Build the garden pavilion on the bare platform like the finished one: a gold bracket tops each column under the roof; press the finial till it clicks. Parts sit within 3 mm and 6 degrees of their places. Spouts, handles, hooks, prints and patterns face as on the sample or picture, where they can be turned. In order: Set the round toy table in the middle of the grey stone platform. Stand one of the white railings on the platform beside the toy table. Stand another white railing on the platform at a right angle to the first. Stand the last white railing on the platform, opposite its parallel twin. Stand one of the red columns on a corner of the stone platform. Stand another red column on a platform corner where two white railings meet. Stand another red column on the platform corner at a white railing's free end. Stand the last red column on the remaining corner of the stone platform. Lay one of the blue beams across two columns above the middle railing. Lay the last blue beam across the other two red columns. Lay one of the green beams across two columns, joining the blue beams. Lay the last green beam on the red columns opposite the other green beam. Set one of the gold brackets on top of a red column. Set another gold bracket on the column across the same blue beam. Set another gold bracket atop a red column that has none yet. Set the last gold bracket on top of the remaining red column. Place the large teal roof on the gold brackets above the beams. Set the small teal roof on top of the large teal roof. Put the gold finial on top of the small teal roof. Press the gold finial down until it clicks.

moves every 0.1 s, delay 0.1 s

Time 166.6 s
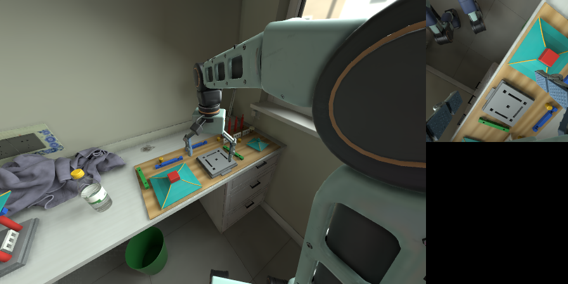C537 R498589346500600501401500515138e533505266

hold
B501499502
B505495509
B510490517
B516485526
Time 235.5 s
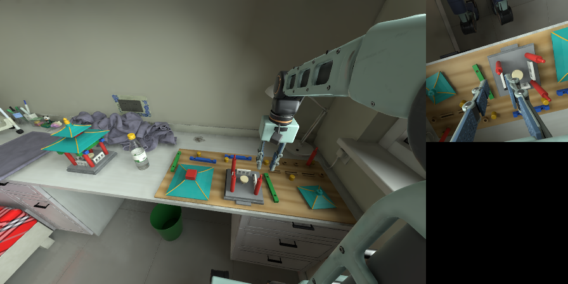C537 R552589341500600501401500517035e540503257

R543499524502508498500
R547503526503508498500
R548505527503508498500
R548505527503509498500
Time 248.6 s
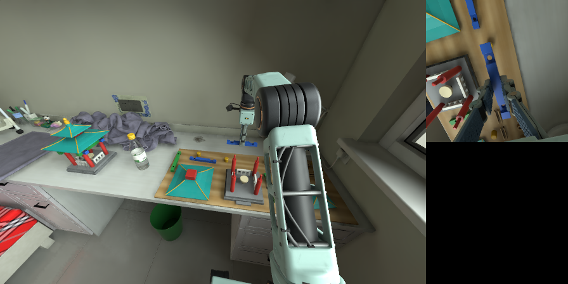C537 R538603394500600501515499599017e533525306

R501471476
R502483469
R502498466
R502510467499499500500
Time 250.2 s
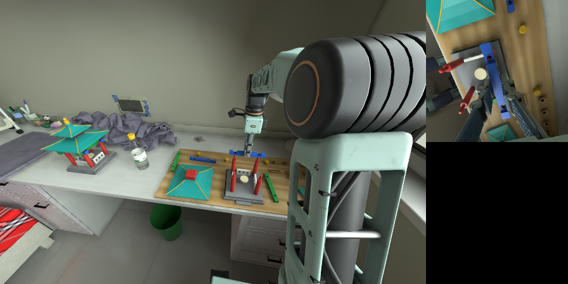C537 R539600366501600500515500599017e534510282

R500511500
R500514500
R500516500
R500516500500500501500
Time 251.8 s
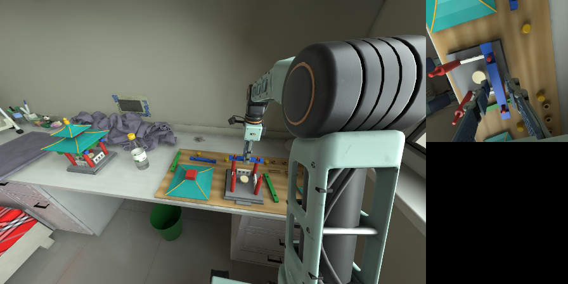C537 R539607366500600500514500599034e534510283

R493465505
R485466509
R474477515500501500500
R467492520
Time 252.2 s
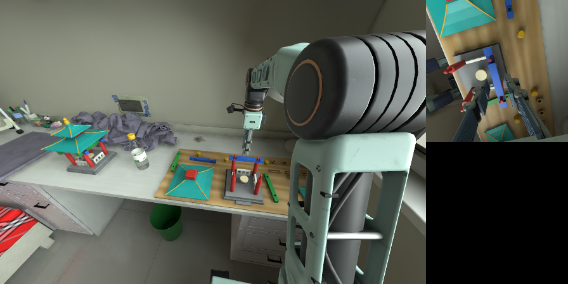C537 R534592369500600501514500599034e532510283

R463510522499501500500
R462524523500501500500
R461531524500501500500
R461532523
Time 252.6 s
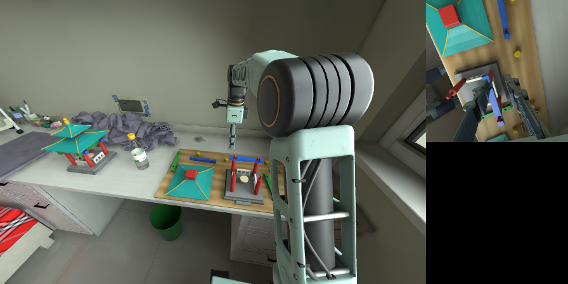C537 R518598379500600500516500599034e526517294

R461532523501502500500
R460532524
R461531524501501501500
R461532523501501501500
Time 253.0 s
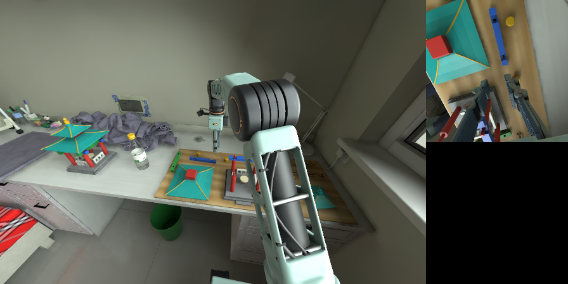C537 R503610388501600500518500598034e519525303

R466533520
R472532516501501500500
R484529510
R494522504
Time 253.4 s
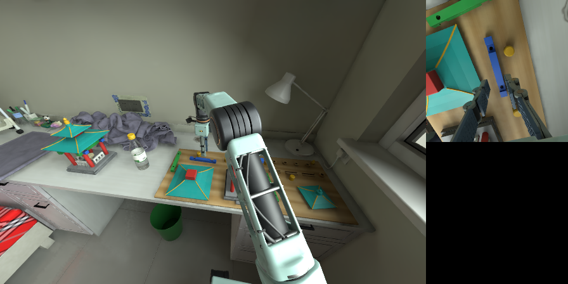C537 R487626397501600500519500598034e510540315

R499512501
hold
hold
hold
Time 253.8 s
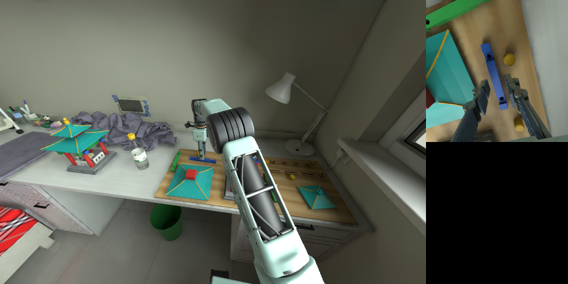C537 R486630397500600500519500598034e510541315

hold
R500508499
R500516498
R499518498
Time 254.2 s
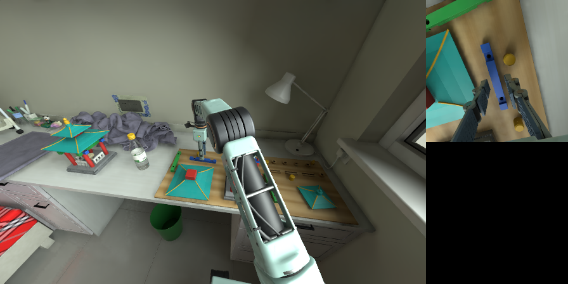C537 R486632397500600500519500598034e510542315

R499513499
R500507500
hold
hold
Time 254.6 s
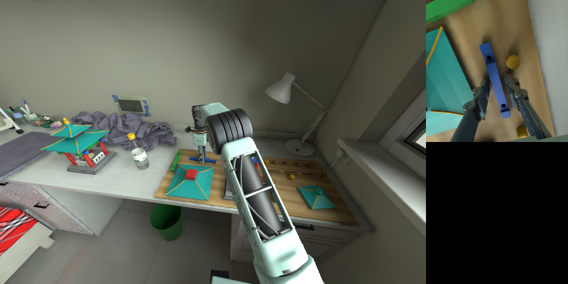C537 R486637397500600500519500598034e509543316

R500500500500500500467
hold
hold
hold
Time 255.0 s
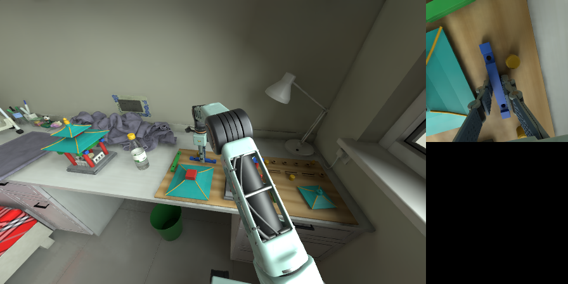C537 R486637397500600500519500598018e509543316

hold
hold
R500494500
R501483499
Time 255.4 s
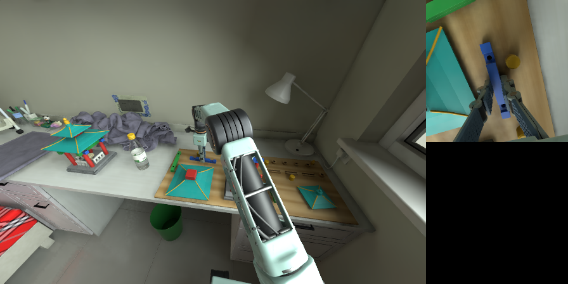C537 R486637397500600500519500598017e509543316

R505470495
R512461488
R518457482499499500500
R520455480
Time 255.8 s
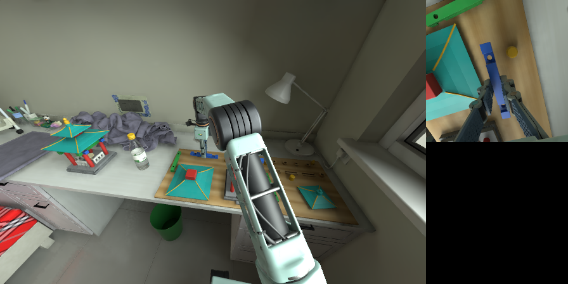C537 R491621392500600501519499598017e513533309

R520455480
R520455479
R522460478
R523469477499499500500
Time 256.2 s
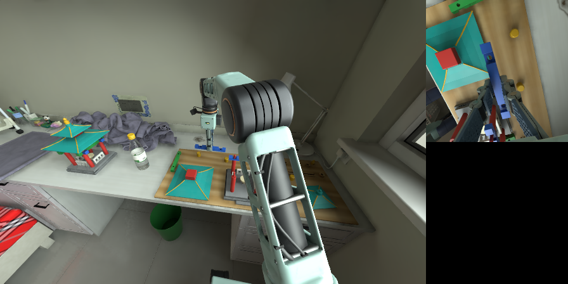C537 R500602383500600501518499598017e519521298

R527477473
R533482467500499500500
R535486464500499499500
R537487463499499499500
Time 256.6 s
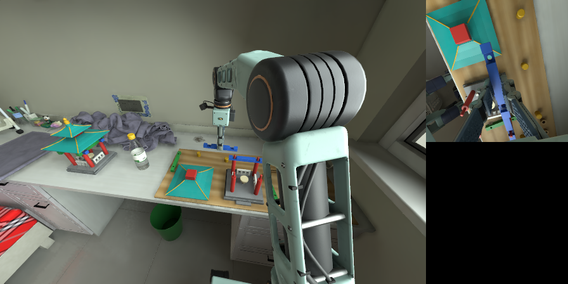C537 R513594369500600501517499599017e527511283

R536487463
R535488464499499500500
R533494466
R530504470499499500500
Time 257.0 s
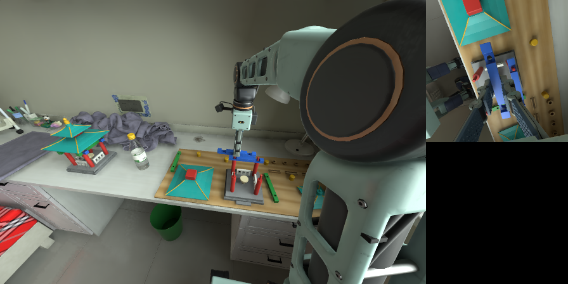C537 R527589355500600501516499599017e533506271

R522513478
R515517485
R508513492
R503506497
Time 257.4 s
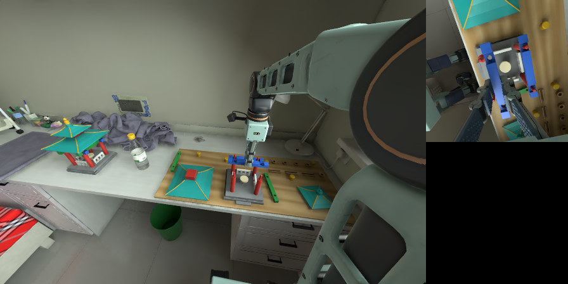C537 R535595346499600500515500599017e537504262

hold
hold
R499501493500499499500
R498504486500499498500
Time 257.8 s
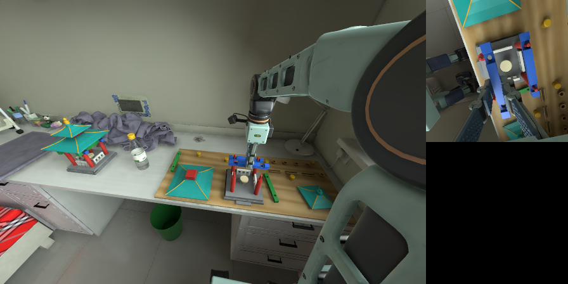C537 R536596345500600500514500599017e537503261

R497507486
R498510491500500499500
R499510495
R499507498
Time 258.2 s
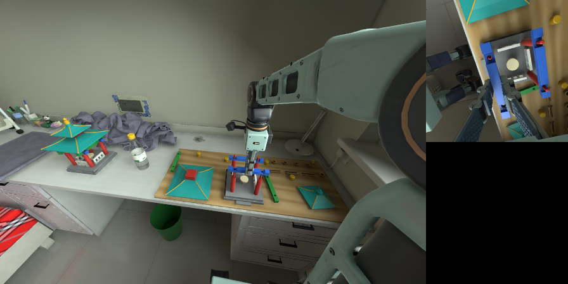C537 R535600341502600500514500599017e537503257

R500508500
R500510500
R500514500
R500516500
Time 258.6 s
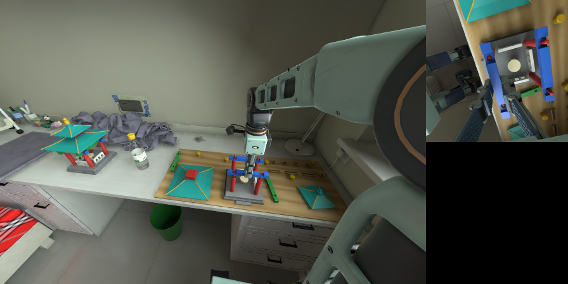C537 R535604341501600500514499599017e537503259

R501516500500500500500
R501513500500500501500
R500508500500500501500
hold
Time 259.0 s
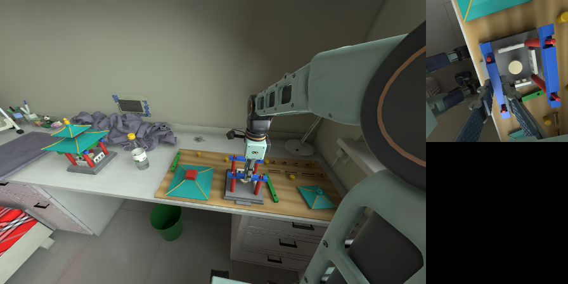C537 R535607341501600500514500599018e537503260

hold
R500503500
R499500499500500500516
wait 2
R500499500
